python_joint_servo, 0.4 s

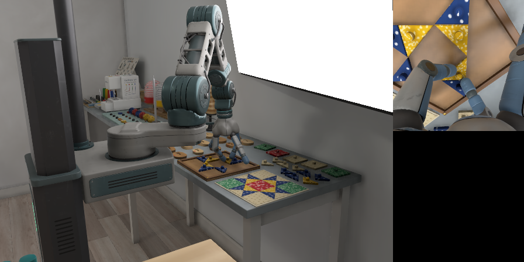R joints 26 -65 30 122 3 25 38, 484 131 31, 7 0 -100, 100 0 7, 17, tips 0 -18 158, 123 0 139, 0 18 158, -123 0 139. Torso joints 569. Base. Camera -245 -963 465, 46 85 -24, 87 -48 -3
arm.servo_j([0.447, -1.126, 0.526, 2.133, 0.046, 0.429, 0.655])
arm.gripper.move(0.017)
arm.move_thumb(0.000, -0.018, 0.158)
arm.move_index(0.123, 0.000, 0.139)
arm.move_middle(0.000, 0.018, 0.158)
arm.move_ring(-0.123, 0.000, 0.139)
torso.move(0.569)
base.move(0.000, 0.000, 0.000)

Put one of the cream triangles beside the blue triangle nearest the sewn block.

arm.servo_j([0.450, -1.119, 0.469, 2.132, 0.046, 0.486, 0.643])
arm.move_thumb(0.000, -0.017, 0.158)
arm.move_index(0.124, 0.000, 0.138)
arm.move_ring(-0.124, 0.000, 0.138)
